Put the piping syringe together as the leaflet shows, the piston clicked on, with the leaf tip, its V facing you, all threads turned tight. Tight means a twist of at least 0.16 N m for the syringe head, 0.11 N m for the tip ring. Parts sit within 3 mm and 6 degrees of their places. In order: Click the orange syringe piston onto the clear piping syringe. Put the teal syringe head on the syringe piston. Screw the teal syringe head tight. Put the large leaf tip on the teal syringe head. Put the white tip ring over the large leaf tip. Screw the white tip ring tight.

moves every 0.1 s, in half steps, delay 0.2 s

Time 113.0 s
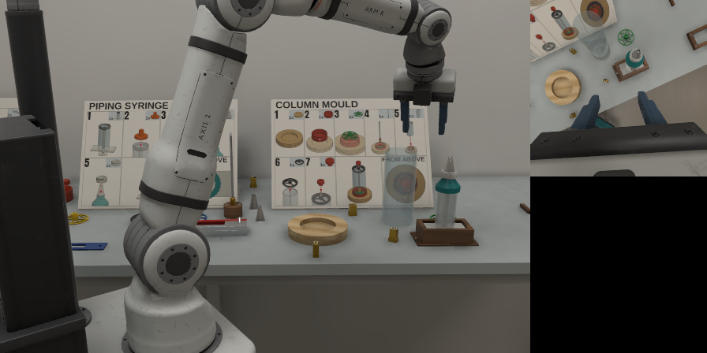C518 R580567539514593535593500463061e490501478

hold
hold
hold
hold
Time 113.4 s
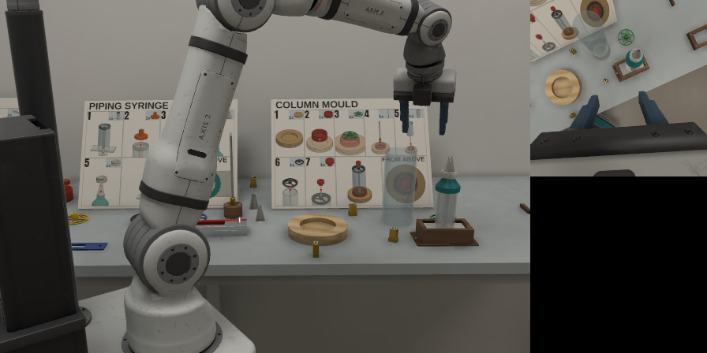C518 R580567539514593535593500463061e490501478

hold
hold
hold
hold
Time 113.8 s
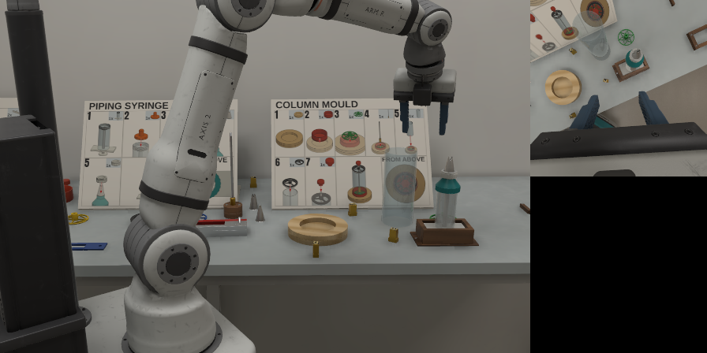C518 R580567539514593535593500463061e490501478

done
